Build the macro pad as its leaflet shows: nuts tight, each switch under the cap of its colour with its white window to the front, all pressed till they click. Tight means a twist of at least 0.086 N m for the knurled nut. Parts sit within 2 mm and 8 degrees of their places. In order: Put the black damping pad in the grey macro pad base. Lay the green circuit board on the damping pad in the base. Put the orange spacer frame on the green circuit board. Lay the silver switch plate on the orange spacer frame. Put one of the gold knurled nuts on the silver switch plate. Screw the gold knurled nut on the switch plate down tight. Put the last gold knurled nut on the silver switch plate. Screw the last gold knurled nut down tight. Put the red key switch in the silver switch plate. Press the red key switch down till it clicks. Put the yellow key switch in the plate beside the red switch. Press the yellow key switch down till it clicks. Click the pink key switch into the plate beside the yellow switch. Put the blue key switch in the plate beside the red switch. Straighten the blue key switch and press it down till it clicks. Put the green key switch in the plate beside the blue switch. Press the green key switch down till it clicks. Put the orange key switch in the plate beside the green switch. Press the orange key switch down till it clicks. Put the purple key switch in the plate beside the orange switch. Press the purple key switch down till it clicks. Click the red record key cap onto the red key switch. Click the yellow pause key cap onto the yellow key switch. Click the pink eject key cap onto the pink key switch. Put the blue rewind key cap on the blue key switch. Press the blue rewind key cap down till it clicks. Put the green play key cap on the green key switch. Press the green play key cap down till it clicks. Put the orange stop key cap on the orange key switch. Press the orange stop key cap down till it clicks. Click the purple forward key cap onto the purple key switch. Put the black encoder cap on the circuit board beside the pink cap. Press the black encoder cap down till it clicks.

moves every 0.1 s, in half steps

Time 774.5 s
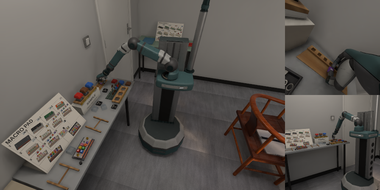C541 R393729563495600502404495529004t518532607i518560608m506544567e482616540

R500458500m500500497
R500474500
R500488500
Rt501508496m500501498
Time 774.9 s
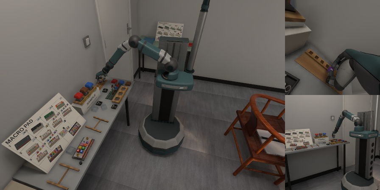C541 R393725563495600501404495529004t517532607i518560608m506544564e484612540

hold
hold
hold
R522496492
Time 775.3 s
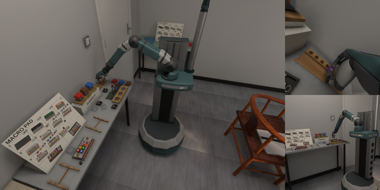C541 R393725563495600501404495529005t518532607i518560608m506545563e484612540

R544494485
R570488475
R588488469500498500500
R602486465
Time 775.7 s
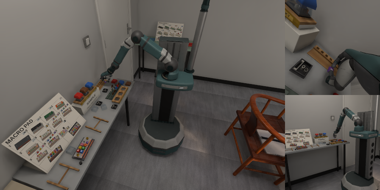C541 R406723559494600502404494529005t518532607i518560608m506545563e489603538

R606486464
R602488465
R592488468
R574490474
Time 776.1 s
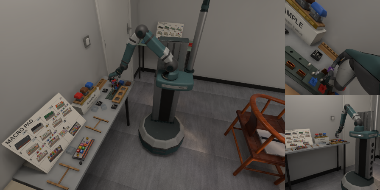C541 R426720552494600502404494528005t518532607i518560608m506545563e498592535

R552494481
R527498489
hold
hold
hold
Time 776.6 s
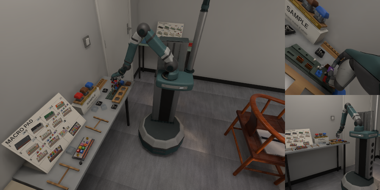C541 R434719549495600501404494528005t518532607i518560608m506545563e501588534

hold
B501500500
B506500500
R500500500 B513500500
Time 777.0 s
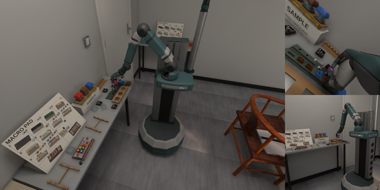C541 R433719548495600501404495528005t518532607i518560608m506545563e501588533

B521500499
B528500499
B535500499
B541500498
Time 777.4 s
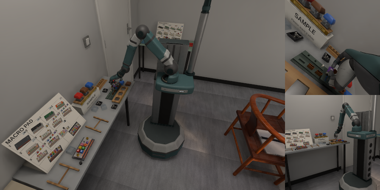C541 R431719536495600501404495528005t518532607i518560608m506545563e499589522

B547500498
B552500498
B557500498
B562500497
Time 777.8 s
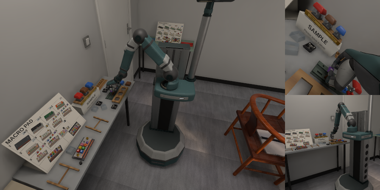C541 R427719515495600501404495529005t518532607i518560608m506545563e495589502

B566500497
B570500497
B573500497
B575500497
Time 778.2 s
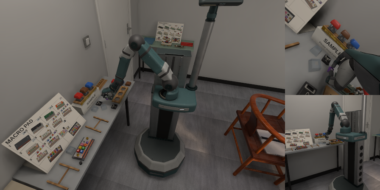C541 R422719487495600501405495530005t518532607i518560608m506545563e490589474

B576500497
B576499497
B576499497
B576500498
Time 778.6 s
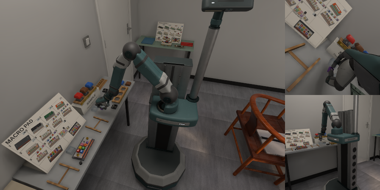C541 R417719458495600501405495531005t518532607i518560608m506545563e484589444

B574500499
B573500497
B570500497
B566500498
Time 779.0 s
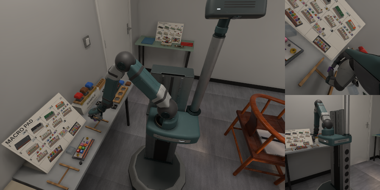C541 R411719429495600501405495531005t518532607i518560608m506545563e478589415

B562500497
B557500497
B551500498
B546500498
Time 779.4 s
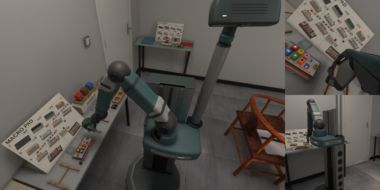C541 R406719407495600502405495532005t518532607i518560608m506545563e474589392

B540500499
B534500499
B527500499
B520500499
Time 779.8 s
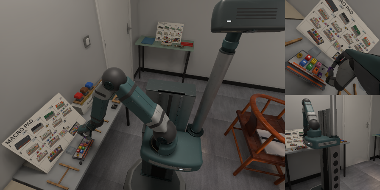C541 R404719395495600502405495532005t518532607i518560608m506545563e471589378

B513500499
B506500500
hold
hold
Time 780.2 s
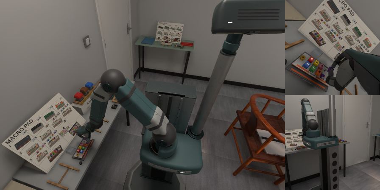C541 R403719393495600501405495532005t518532607i518560608m506545563e470589374

hold
hold
R503518500
R504534501503498500500
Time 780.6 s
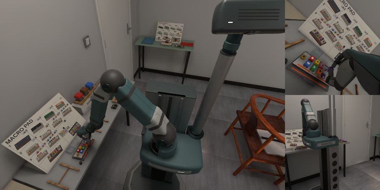C541 R404722393495600502405495532005t518532607i518560608m506545563e469589375

R507542501
R506536499503498500500
R504522501
hold
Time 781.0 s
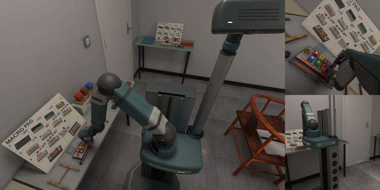C541 R404728393495600503405494530005t518532607i518560608m506545563e465594376

hold
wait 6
R501502498501498498500
R501504498504494498500
R500506500
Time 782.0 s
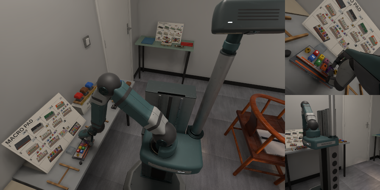C541 R405728393496600504404495529005t518532607i518560608m506545563e465594376

R500508500
hold
hold
hold
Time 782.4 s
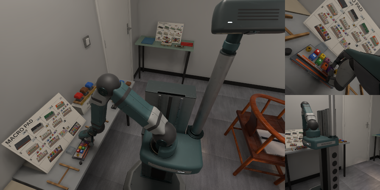C541 R405729393496600505404495528005t518532607i518560608m506545563e464595376

hold
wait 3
R500504500
R500506500
R500506500
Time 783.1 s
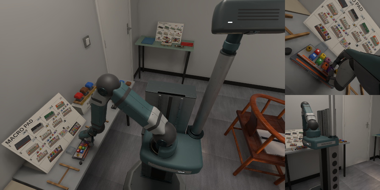C541 R404730393496600505404494528005t518532607i518560608m506545563e464595376

hold
hold
R501502498501498498500
hold
